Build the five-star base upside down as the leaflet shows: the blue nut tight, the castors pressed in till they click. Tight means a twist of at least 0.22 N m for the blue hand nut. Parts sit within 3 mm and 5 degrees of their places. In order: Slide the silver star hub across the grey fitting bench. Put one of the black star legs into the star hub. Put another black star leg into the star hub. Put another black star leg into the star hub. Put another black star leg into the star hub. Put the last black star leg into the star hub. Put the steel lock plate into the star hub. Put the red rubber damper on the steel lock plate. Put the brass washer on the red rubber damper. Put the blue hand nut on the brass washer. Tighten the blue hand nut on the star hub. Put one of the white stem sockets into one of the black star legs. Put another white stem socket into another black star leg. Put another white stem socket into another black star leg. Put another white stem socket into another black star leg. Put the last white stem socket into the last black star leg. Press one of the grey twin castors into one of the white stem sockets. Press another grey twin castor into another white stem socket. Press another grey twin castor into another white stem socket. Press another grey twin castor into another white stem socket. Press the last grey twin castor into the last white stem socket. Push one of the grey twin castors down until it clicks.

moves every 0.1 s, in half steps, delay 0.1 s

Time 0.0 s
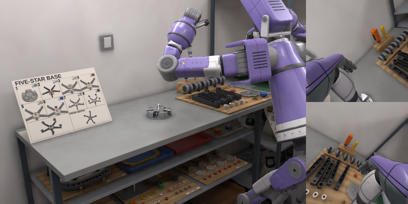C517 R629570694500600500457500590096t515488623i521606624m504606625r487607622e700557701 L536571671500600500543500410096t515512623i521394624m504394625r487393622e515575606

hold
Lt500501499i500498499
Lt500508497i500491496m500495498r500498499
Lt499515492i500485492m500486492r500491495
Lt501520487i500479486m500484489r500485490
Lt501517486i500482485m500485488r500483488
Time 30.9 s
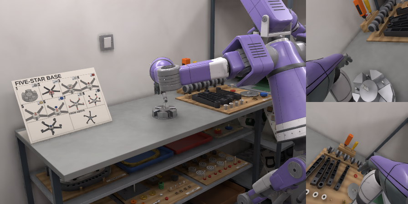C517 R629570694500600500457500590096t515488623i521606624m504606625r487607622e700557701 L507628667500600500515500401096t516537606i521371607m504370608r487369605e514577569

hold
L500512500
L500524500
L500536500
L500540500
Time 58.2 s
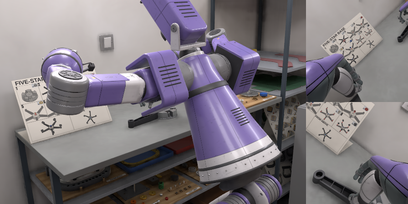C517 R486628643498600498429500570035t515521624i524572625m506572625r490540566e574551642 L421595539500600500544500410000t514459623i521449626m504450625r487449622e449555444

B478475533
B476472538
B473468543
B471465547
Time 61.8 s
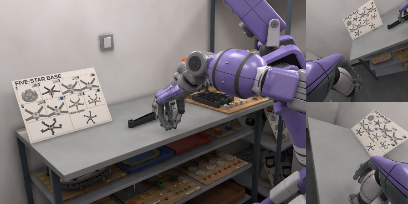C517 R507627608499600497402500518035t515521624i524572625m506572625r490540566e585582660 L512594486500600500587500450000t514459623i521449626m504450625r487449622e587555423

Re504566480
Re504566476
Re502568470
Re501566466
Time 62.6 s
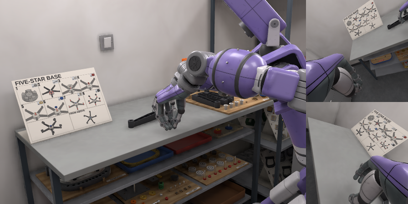C517 R507627608499600496402500519035t515521624i524572625m506572625r490540566e587609648 L512594486500600500587500450000t514459623i521449626m504450625r487449622e587555423

R547500518502492501500
R560500523500490500500
R577500533501486498500
R590500543501484498500
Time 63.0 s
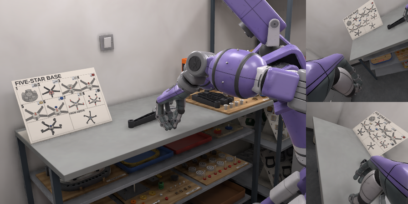C517 R516627612499600497401499513035t515521624i524572625m506572625r490540566e596609653 L512594486500600500587500450000t514459623i521449626m504450625r487449622e587555423

R598502550500482500500
R599502558500482500500
R579500553499482497500
R562500548499486497500
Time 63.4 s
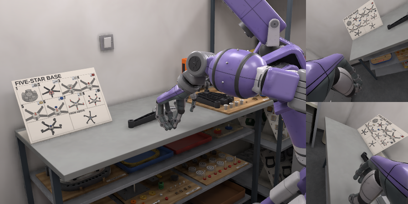C517 R536628622499600498400499501035t515521624i524572625m506572625r490540566e621597665 L512594486500600500587500450000t514459623i521449626m504450625r487449622e588555423

R552500546500488500500
R550500545500486500500e551302502
R546500546501486498500e526300485
R544500549499486497500e509336469
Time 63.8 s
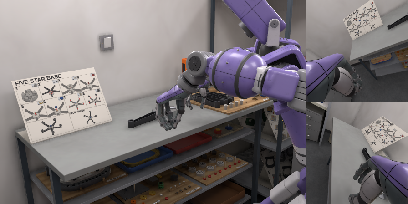C517 R548628632500600498400499490035t515521624i524572625m506572625r490540566e638564669 L512594486500600500587500450000t514459623i521449626m504450625r487449622e587555423

R543498553498488499500e505378463
R532498546499492502500e499412467 Li500502500
R519498554507500505500e457396458 Lt501499500
R516500539504496502500e398370439
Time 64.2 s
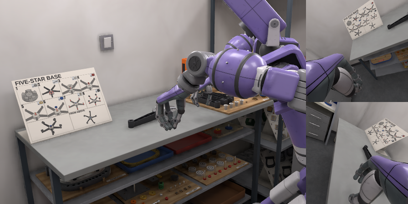C517 R556627642500600498402500482035t515521624i524572625m506572625r490540566e639537662 L512594486500600500587500450000t514459623i521449626m504450625r487449622e587555423

R519500521497488497500e393396444
R519502517494488498500e434450466 Lt501498499
R521500533498490499500e468478482
R530500563500486500500e471486487
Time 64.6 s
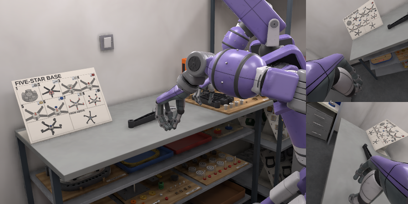C517 R560628648500600499403500477035t515521624i524572625m506572625r490540566e622517652 L512595486500600500587500450000t514459623i521449626m504450625r487449622e587555423

R535500591502482501500e475500498
R534500610502480501500e472514510
R526500613500478500500e470528520
R518500612501478498500e467540527
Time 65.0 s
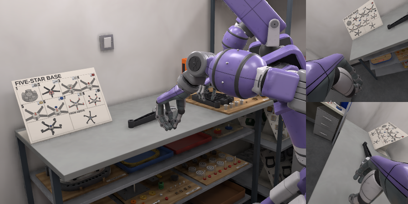C517 R566627665500600499406499465035t515521624i524572625m506572625r490540566e617517652 L512594486500600500587500450000t514459623i521449626m504450625r487449622e587555423

R511502611501480498500e463550530
R504500608502482501500e466558533
R498500601502484501500 Li500503499
R495500583502488501500
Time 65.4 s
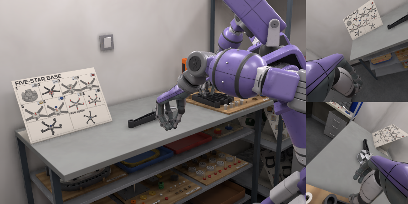C517 R569627689500600499413500452035t515521624i524572625m506572625r490540566e609527658 L512594486500600500587500450000t514459623i521449626m504450625r487449622e588555423

R494500569502490501500e479558524
R494500550502494501500e477544514
R494500534502496501500e481532509
R497500518
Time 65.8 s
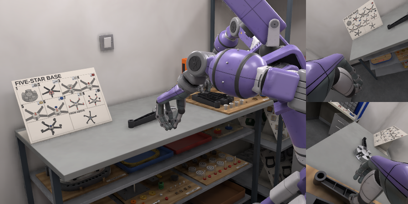C517 R568627703500600499417500445035t515521624i524572625m506572625r490540566e605539663 L512594486500600500587500450000t514459623i522450626m504450625r487449622e588555423

R499500506 Lt501497500
hold
hold
R498510499500498500500
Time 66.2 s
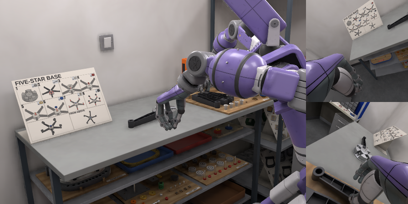C517 R568627706500600500417500444035t515521624i524572625m506572625r490540566e604541664 L512594486500600500587500450000t514459623i522450626m504450625r487449622e587555423

R496522498
R496534498
R496540500 Lt501498499
R497540501
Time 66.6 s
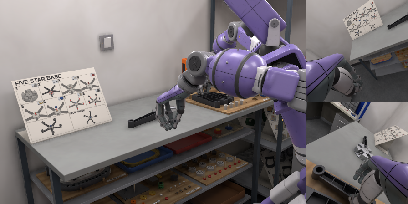C517 R567631705500600500418500443035t515521624i524572625m506572625r490540566e603544664 L512594486500600500587500450000t514459624i522450626m504450625r487449622e587555423

R500534500
R500526500
R500518500
hold
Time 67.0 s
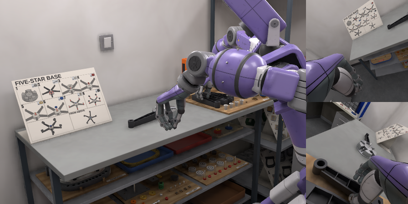C517 R567639705500600500418500443035t515521624i524572625m506572625r490540566e602549666 L512594486500600500587500450000t514459623i522450626m504450625r487449622e587555423

hold
hold
Rt500505500i500496500m500496500
hold
Rm500496500
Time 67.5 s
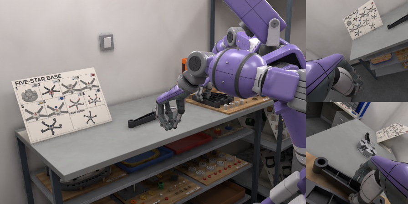C517 R567640705500600500418500443034t515523624i524571625m506571625r490540566e603550666 L512594486500600500587500450000t514459623i522450626m504450625r487449622e587555423

Rt500501500i500496500m500502500
Rt500499500m500502500
R500502500t500501500i500501500m500499500
Rt501513497i499497499m500493498r500500499
Rt502525492i499491497m500487496r500500497
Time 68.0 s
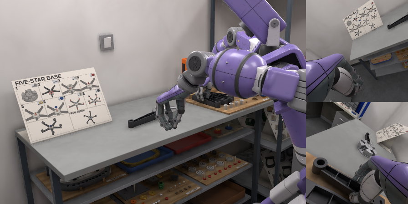C517 R567640705500600500418500443030t515524624i524567625m506570625r490540566e602550666 L512594486500600500587500450000t514459623i522450626m504450625r487449622e587555423

R500500500t503530489i498486496m499485494
Ri498486496r500500497
R500492500i498485496m499484494r500500497
R498478499
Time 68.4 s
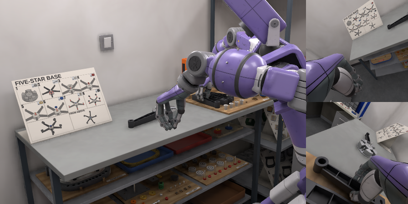C517 R567640705500600500418500443024t515528624i523568625m506568625r490540563e603550666 L512594486500600500587500450000t514459623i522450626m504450625r487449622e587555423

R493462491m500485494r500500497
R487450479
R472452458500502500500r500501497
R456464434498504499500
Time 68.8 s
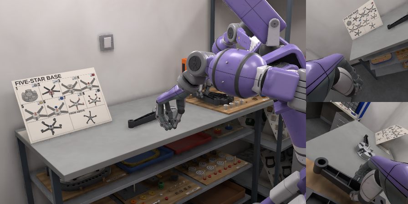C517 R566633703500600500417500443024t515528624i523567625m506568625r490540559e603544664 L512594486500600500587500450000t514459623i522450626m504450625r487449622e587555423

R446478418497504497500
R443490410497506497500r500501499
R440498407496506498500
R439500404498506499500e484466471
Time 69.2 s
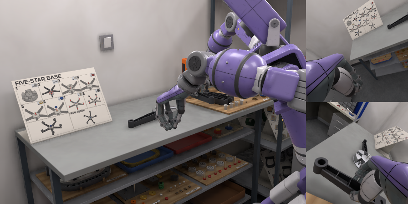C517 R555628688501600499416501446024t515528624i523567625m506568625r490542557e598531657 L512594486500600500587500450000t514459623i522450626m504450625r487449622e587555423

R440500407498504499500r500501499e495474481
R440498407496504500500e497480486
R439496409496506500500e494486489
R438498406498506499500e487490486
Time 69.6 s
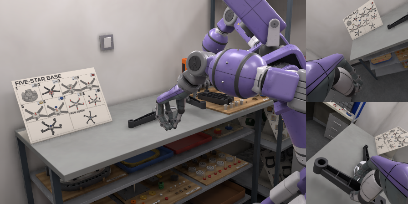C517 R543628668502600497414500450024t515528624i523567625m506568625r490543556e596525652 L512594486500600500587500450000t514459623i522450626m504450625r487449622e587555423

R439498409498506499500e480494485
R445498416e479498489 Li499502499
R453500428497504501500e480502491
R459502437497504501500e478504491
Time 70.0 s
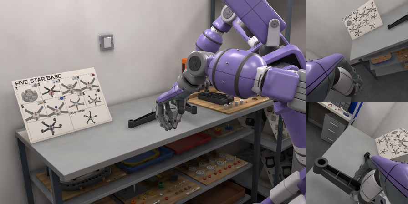C517 R530628649503600496412501453024t515528624i523567625m506568625r490543556e592523649 L512594486500600500587500450000t514459623i522450626m504450625r487449622e587555423

R471508455
R484514476 Li500503499
R493516491
Rt501528489
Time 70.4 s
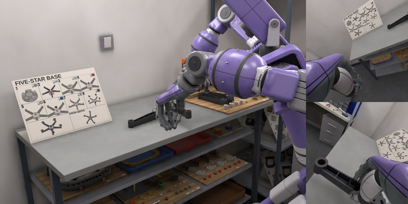C517 R524630639503600495411500455024t515528624i523567625m506568625r490543556e588524648 L512594486500600500587500450000t514459623i521449625m504450625r487449622e587555423

hold
hold
hold
R499500502498500499500
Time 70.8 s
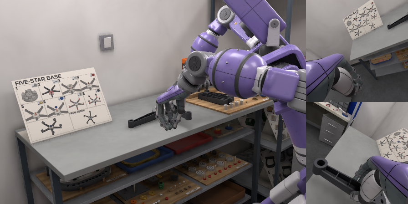C517 R524631639502600495411500455024t514528624i523567625m506568625r490543556e588526649 L512594486500600500587500450000t514459623i521450625m504450625r487449622e587555423

R499502502496500500500
R499504502494500499500
R499504502494500499500
R497504501
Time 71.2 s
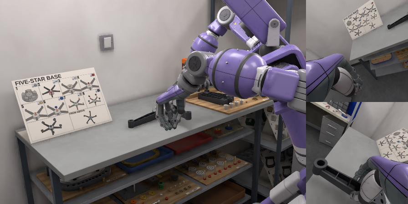C517 R523632639502600492411499455024t514528624i523567625m506568625r490543556e588527649 L512594486500600500587500450000t514459623i521450625m504450625r487449622e587555423

R497508501
R500510500
R500510500
R500510500
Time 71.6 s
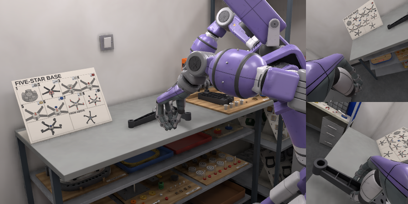C517 R523633639503600491411498455024t514528624i523567625m506568625r490543556e587528650 L512594486500600500587500450000t514459623i521450625m504450625r487449622e587555423

R500510500
R500510500
R500510500
R500512500
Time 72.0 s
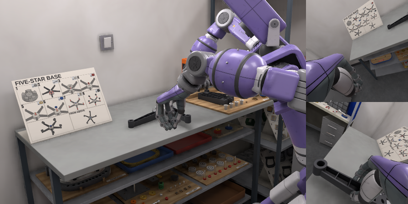C517 R523636639503600491411498455024t514528624i523567625m506568625r490543556e587530651 L512594486500600500587500450000t514459623i521450625m504450625r487449622e587555423

R500512500t503528490
R500510500502500501500
R500510500
R501512498502500501500
